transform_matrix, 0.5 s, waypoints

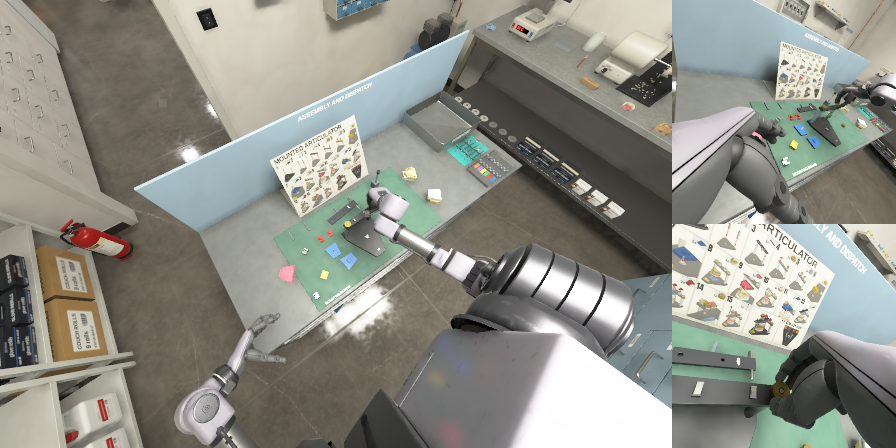R 386 -472 147, 3 -1 -100, 79 -61 3, 19, tips 15 31 124, 22 65 125, 5 64 125, -12 43 56, -28 40 50. L 298 93 244, -50 -67 -55, -86 47 21, 96, tips 15 12 123, 26 -105 124, 5 -106 125, -16 -106 122, -40 -102 103. Base. Head -48 66. Camera 200 -44 962, 27 -30 -91, -74 -67 0
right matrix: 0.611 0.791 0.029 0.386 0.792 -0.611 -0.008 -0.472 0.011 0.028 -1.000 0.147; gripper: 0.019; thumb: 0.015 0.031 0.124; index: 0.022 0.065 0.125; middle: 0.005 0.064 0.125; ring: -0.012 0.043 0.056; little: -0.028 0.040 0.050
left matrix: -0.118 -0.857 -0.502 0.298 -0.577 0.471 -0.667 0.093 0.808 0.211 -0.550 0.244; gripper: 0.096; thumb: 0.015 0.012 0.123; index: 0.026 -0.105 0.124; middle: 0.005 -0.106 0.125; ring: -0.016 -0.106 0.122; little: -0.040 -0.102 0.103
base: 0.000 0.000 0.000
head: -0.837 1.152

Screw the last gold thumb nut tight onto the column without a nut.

right matrix: 0.991 -0.135 -0.004 0.388 -0.135 -0.990 -0.038 -0.471 0.001 0.038 -0.999 0.146; gripper: 0.004; thumb: 0.017 0.047 0.119; index: 0.021 0.056 0.123; middle: 0.005 0.058 0.123; little: -0.027 0.040 0.051
